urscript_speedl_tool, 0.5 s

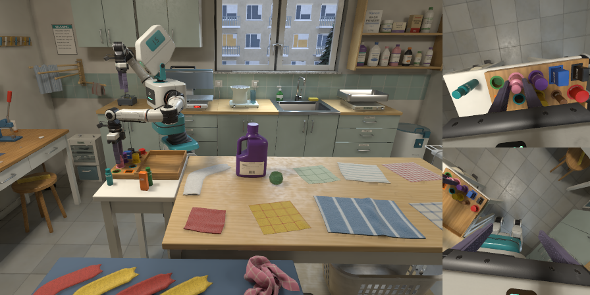R -641 295 1791, 0 100 0, -49 0 87, 128. L -560 611 1354, 0 100 -1, 1 1 100, 35. Base. Camera 681, 0 37 93, 100 0 0

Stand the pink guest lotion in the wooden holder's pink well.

speedl(in_tool([0.000, 0.000, 0.000, 0.00, 0.00, 0.00]), a=5) # right
rq_move(0) # right
speedl(in_tool([0.000, 0.000, 0.006, 0.00, 0.00, 0.00]), a=5) # left
rq_move(155) # left
set_base([0.000, 0.000, 0.000])
